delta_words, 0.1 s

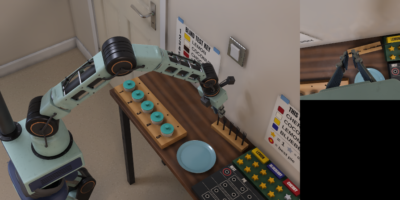R 253 1234 1054, 27 94 22, 64 -1 -77, 15. Base. Camera 2164, -1 74 67, 100 2 0

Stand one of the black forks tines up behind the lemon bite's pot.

R left 8 up 30 away 5 tipaway 0 close 5
